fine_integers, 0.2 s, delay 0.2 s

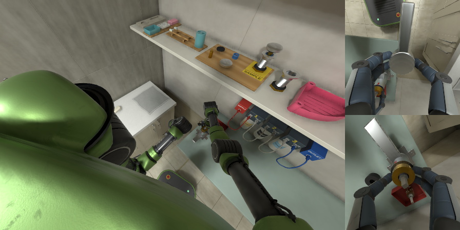R 573 23 122, 6 5 -100, 70 71 7, 39, tips 0 -28 145, 12 28 146, -12 28 146. L 380 194 190, -2 -6 -100, 26 96 -6, 41, tips 0 30 145, 12 -29 146, -12 -27 146. Base. Camera 92 38 976, 45 28 -85, 52 -85 0
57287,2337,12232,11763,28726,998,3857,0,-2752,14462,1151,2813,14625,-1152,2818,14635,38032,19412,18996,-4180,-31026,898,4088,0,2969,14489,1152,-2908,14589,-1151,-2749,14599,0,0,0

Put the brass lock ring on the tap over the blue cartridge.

57326,2551,12121,23513,19970,773,2396,0,-644,13715,1151,1025,14144,-1151,1022,14138,38053,19412,19025,-4177,-31016,873,2636,0,377,13594,1151,-624,13811,-1151,-842,14078,6,6,1
